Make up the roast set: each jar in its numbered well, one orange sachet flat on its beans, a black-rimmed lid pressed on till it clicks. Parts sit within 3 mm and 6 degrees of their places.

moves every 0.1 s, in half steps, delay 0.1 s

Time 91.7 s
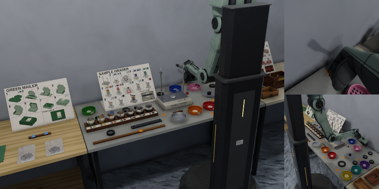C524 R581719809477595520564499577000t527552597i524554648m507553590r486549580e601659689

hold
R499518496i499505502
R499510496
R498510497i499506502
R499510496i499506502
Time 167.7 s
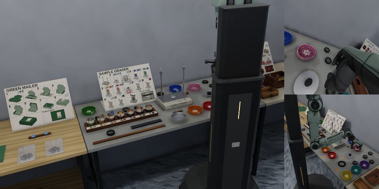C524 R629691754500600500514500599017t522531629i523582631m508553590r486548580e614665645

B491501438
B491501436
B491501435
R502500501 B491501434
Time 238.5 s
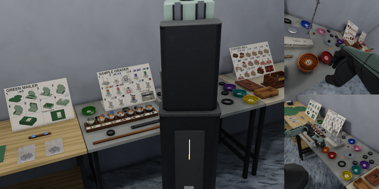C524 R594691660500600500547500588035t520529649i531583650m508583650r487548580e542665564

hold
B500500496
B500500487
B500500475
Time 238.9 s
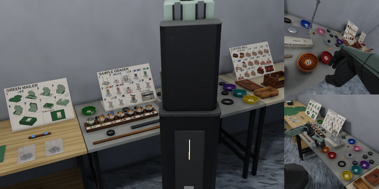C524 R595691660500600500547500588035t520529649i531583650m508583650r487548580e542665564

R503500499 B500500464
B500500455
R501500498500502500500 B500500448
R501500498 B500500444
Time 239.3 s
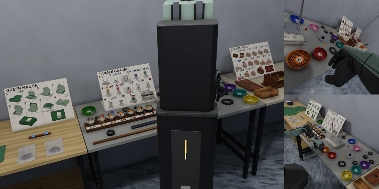C524 R608691653500600500558500582035t520529649i531583650m508583650r487548580e545665563

B500500441
B500500439
B500500440
B500500445
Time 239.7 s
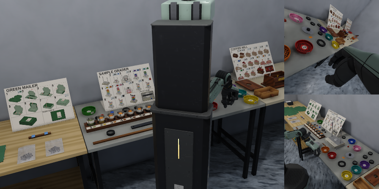C524 R624691641500600500571500571035t520529649i531583650m508583650r487548580e547665563

B500500451
B500500458
B500500467
B500500477
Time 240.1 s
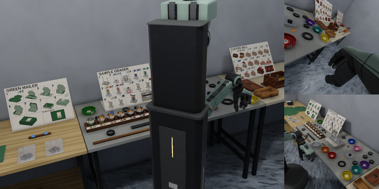C524 R638691627500600500581500559035t520529649i531583650m508583650r487548580e549665562

B500500488
R498500502 B503500498
B510500505
B519500509
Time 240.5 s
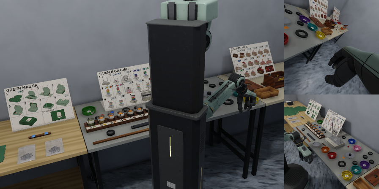C524 R641691623500600500583500555035t520529649i531583650m508583650r487548580e550665562

B528500512
B536501515
B543501519
R500500502 B549501519
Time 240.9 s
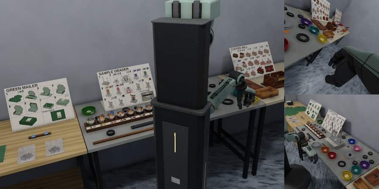C524 R645691640500600500581500559035t520529649i531583650m508583650r487548580e558665577

B554501521
B557501523
B559501524
R500500502500498500500 B559501524
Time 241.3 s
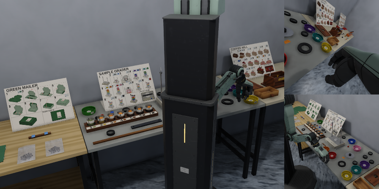C524 R651691663500600500577500564035t520529649i531583650m508583650r487548580e566665593

B557501524
B555501523
B550501520
B544501518
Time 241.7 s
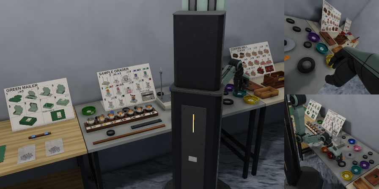C524 R655691693500600500572500570035t520529649i531583650m508583650r487548580e576665617

B536501515
R499498496 B528501511
B520500506
B511500503
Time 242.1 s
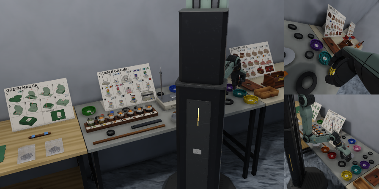C524 R657691713500600500568500573035t520529649i531583650m508583650r487548580e581665633

B503500504
B500500512
B499500524
R499500502 B499500536
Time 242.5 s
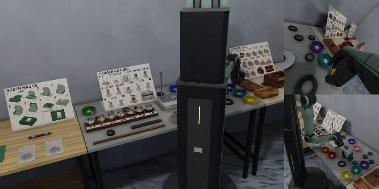C524 R656691716500600500567500574035t520529649i531583650m508583650r487548580e582665635

R499500504 B500500546
B500500553
B500500557
R498500499 B500500558
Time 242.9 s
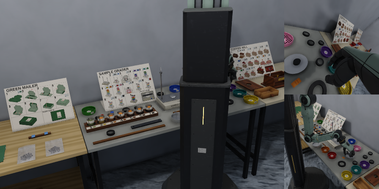C524 R642691726500600500556500583035t520529649i531583650m508583650r487548580e580665635

B500500556
B500500552
B500500545
B500500536
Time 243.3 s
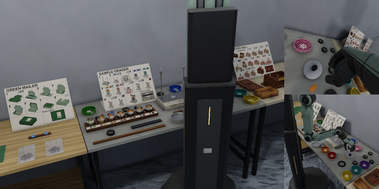C524 R623691735500600500541500591035t520529649i531583650m508583650r487548580e577665635

B500500525
R503500500 B500500513
hold
hold
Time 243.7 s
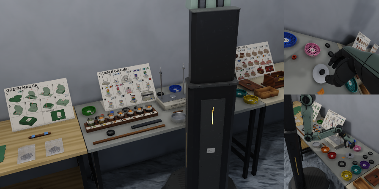C524 R613691738500600500534500594035t520529649i531583650m508583650r487548580e576665635

hold
hold
R501504496500492500500
R504508493500484500500
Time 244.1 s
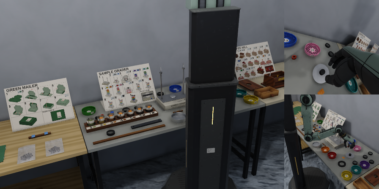C524 R614691738500600500531500595035t520529649i531583650m508583650r487548580e576665635

R507516485500478500500
R512522479502472501500
R513524475503468500500
R512524476501466498500
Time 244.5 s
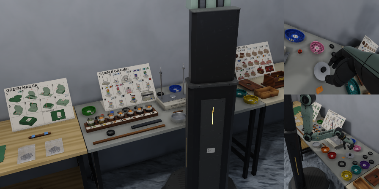C524 R616695735500600501514499599035t520529649i531583650m508583650r487548580e575665634

R511520481500466500500
R510518482500468500500
R510518482500468500500
R512520479499468502500
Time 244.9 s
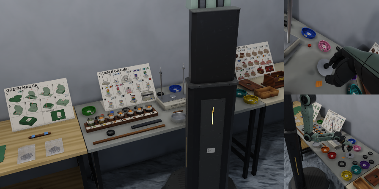C524 R618699730500600502488498599035t520529649i531583650m508583650r487548580e574665635

R514520480499470502500
R513518482500476500500
R510514485500482500500
R506510489500488500500
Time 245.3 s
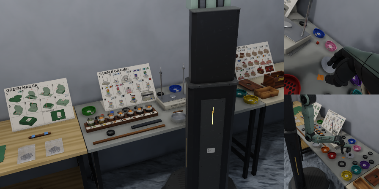C524 R621703726499600502468498595035t520529649i531583650m508583650r487548580e576665638

R504504495
R501502498
hold
hold
R497520497t500502500i500499500m500499500
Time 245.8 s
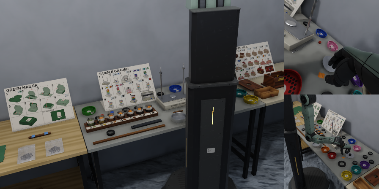C524 R621704725499600502464498593035t520529649i531583650m508583650r487548580e577665639

R495540496t500506500i500496500m500495500
R494548498500498500500i500496500
R494548498t500505500i500495500m500495500
R496540499t500504500i500495500m500495500
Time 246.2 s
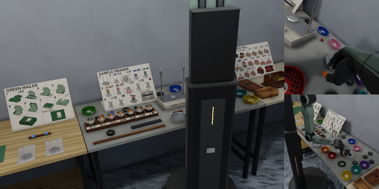C524 R621713724499600502463498593025t520534649i531579650m508579650r487548580e576665638

R498530499t500504500i500495500m500495500
R500518500t500504500i500495500m500495500
R500512500t500504500i500495500m500495500
Rt500505500i500495500m500495500
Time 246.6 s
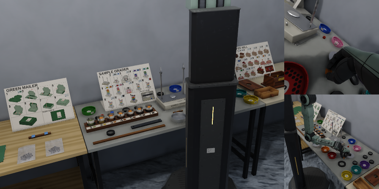C524 R620719724499600502463498593014t520539649i531573650m508572650r487548580e575665637

Rt499505500i500495500m500495500
Rt499506500i500495500m500495500
Rt500506500i500495500m500495500
Rt500506500i500495500m500495500
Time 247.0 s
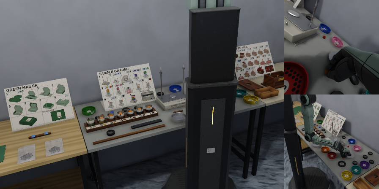C524 R620719724499600502463498593003t519544649i531566650m508567650r487548580e575665637

Rt500504499i500499500m500498500
Rt500505498i500498499m500497498r500500499
R500506497t500505498m500496498r500500498
R498504490i500498500r500500497
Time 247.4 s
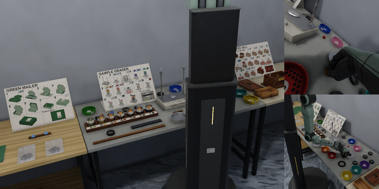C524 R620719724500600503463497593000t519546649i531563649m509566650r487549579e575665637

R495504481
R493504471
R489504463
R490506465
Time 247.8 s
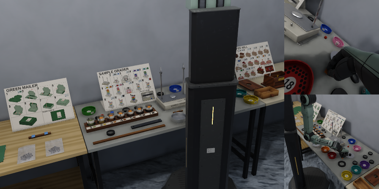C524 R619719720500600503463497593000t519549648i531563650m509564649r487548577e573665635

R492506475
R496506486497500500500
hold
hold
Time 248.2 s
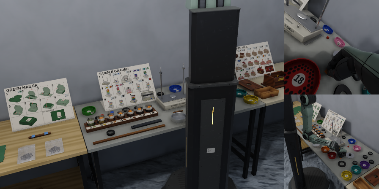C524 R618719716500600502463498593000t519549648i531563650m509563649r487548577e569665632

R500502497
R500494497t500497500i500504500m500504500r500500501
R501474498t500488501i501507500m500512501r500500502
R504452501t500483501i500520502m500517501r500500503
R513438506t500486500i500515500m500514500
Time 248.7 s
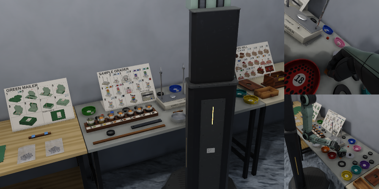C524 R618716715500600502463498593003t519545648i531566650m509568649r487548578e569665632

R521438509i499510500
R518460507i500503499
hold
Rt500499500
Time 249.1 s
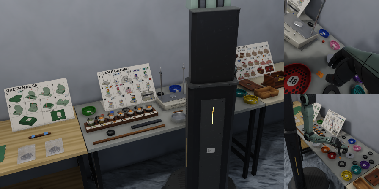C524 R622704717500600502463498593031t519531648i531582650m509582649r487548580e573665636

hold
hold
Rt500495501i499506501m499495498
R500500500t500482503i497521503m498481484
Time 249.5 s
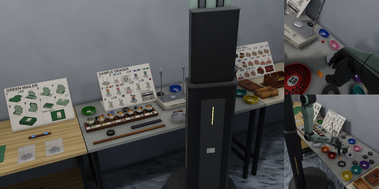C524 R622704717500600502463498593032t519531648i531582650m509582649r487548580e573665636

Rt501471502i496534501m498474464
Rt500464498i492533497m500479452
Rt500474496i493521495m501491461
Ri494509497m501497482
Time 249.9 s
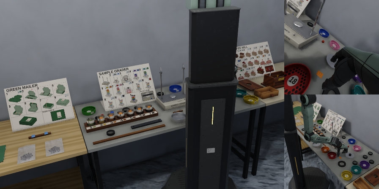C524 R622704717500600502463498593065t520501651i526616652m507554611r487548580e573665636

Rm501499493
Rm500500497
hold
R500498500t500506501i499498500
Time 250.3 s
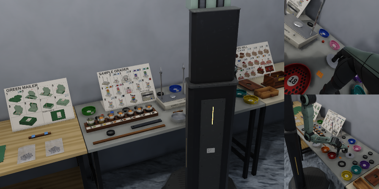C524 R622704717500600502463498593082t519487647i520625648m508552591r487548580e573665636

R498492499500504500500t500510501i499495501
R497488497502506501500t500512501i500493501
R493502496502506501500t500511500i500491501
R491518495500508500500t500510500i500490501
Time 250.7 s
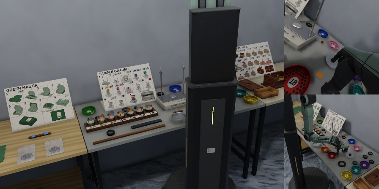C524 R621703716499600503467497594064t519501649i520616650m508552590r487548580e572665634

R495526496500506500500t500510499i500490500
R500522500t500509496i500490500
R500512500t501510489i500490496
R500504500t502511483i500490491
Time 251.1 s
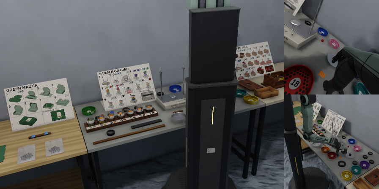C524 R620708716499600503469497595047t520513646i520605650m508552590r487548580e570665633

Rt501507488i501490486
Rt501506491i502491485
Rt501507496i502491490
Rt501508498i502491496
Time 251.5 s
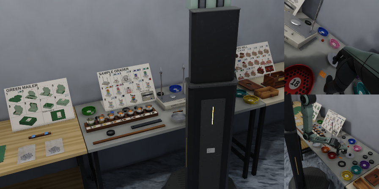C524 R620708716499600503469497595028t522523630i521590633m508552590r487548580e570665633

Rt500502499i500497499
Rt500501500i500497500
Rt500498500i500498500
Rt500502500
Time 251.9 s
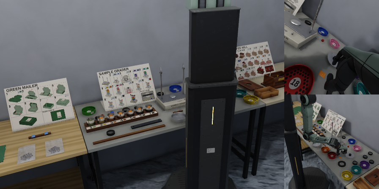C524 R620708716499600503469497595021t522528629i522584631m508552590r487548580e570665633

Rt500501499i500498499m500500499
Rt501506498i501494498m500500497r500500498
Rt500502500i500499500m501500500r500500501
Rt500502500i500498500m501500500r500500499
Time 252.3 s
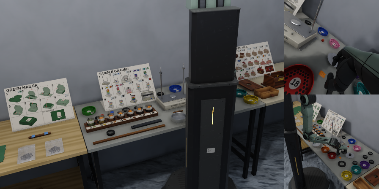C524 R620708716499600503469497595015t522531628i523579629m508552588r487549579e570665633

Rt500499501i500503501m500500501r500500501
R498512499
R496536499
R496554499
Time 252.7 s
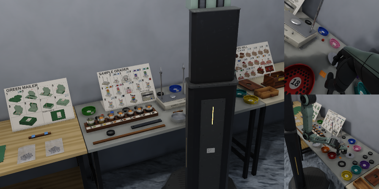C524 R620712716499600502469497595017t522531629i523582630m508552589r487548580e569665632

R496558499
R497550497
R498536499
R500524500
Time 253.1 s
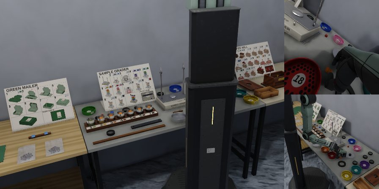C524 R619722716499600502469497595017t522531629i523582631m508552589r487548580e568665632

R500516500
R500510500
hold
hold
Rt500503500i500497500
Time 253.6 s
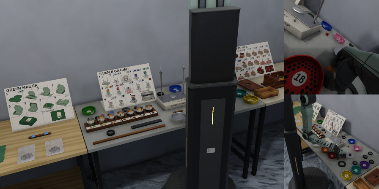C524 R619725716499600503469497595017t522531628i523582630m508552589r487548580e568665632

Rt500505500i500495500
hold
R498504499i500496501
Ri501496501
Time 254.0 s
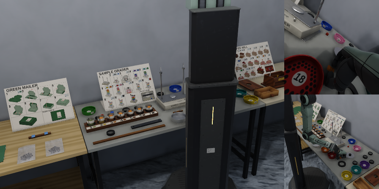C524 R619725716499600503469497595011t522535628i523577630m508552589r487548580e568665632

Rt500501501i501496501
Rt500502500i501495500
Rt500503500i500495500
Rt500503500i500496500
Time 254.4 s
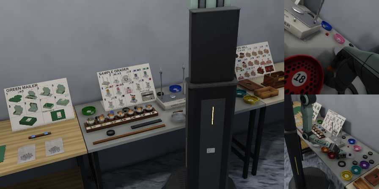C524 R619725716499600503469497595006t522537628i525572630m508552589r487548580e568665632

Rt500503501i500496501
Rt500500499i500499500r500500499
Ri500499499m500500497r500500497
R500506500t500503499i500497499m500500496r500500496
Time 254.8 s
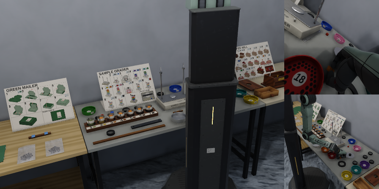C524 R619725716499600503469497595005t522538628i524570630m508552589r487548579e568665632

Rt500503500m500500496r500500496
Ri500498500m500500497r500501497
hold
hold
R500492500m500500499
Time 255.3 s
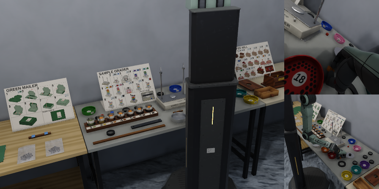C524 R619725716499600503469497595004t522538628i524570630m508552584r487549574e568665632

R500476500502500501500t500502500
R498452499509498502500m500500501r500500501
R495430496515494504500t500501499
R485408496522488508500m500500502
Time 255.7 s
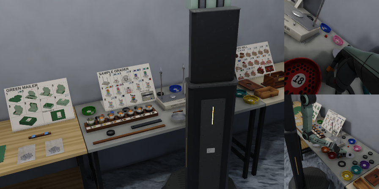C524 R619719716498600506469494595004t522538629i524570631m508552583r487550574e567665631

R474392500527482512500r500499501
R460388501524476512500i500499500m500500502
R449392502521472512500r500500502
R438400503517470511500
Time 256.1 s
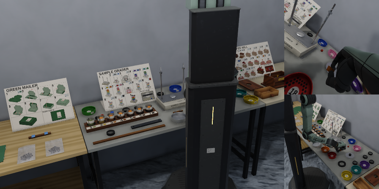C524 R611693716489596524456473586004t522538629i524570631m508552586r487549576e566665632

R428404505512468510500r500500501
R420410506509468510500t500501500
R412416505506466508500
R405422504505466507500m500500501
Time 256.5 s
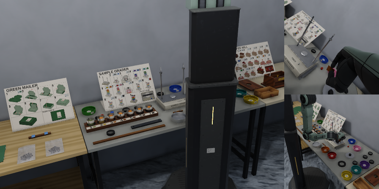C524 R597675717478593529442464573004t522538628i524570631m508552586r487549577e569665633

R402428505503466505500
R398436504502466504500
R397442502500466503500
R401448501499468502500
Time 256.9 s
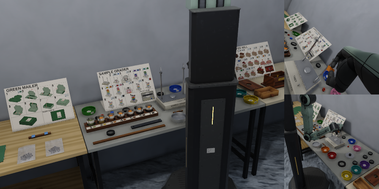C524 R575659718470592524426462555004t522538629i524570631m508552587r487549577e574665635

R403456500499472502500
R405462499499474502500
R404466496499474502500
R404470496498474499500
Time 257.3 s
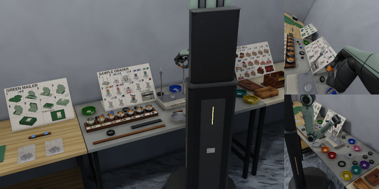C524 R553649717467593516415463538004t522538629i524570631m508552587r487549577e579665643

R404476493500476497500
R406482492500478497500
R404484490498478499500
R402488486498478496500
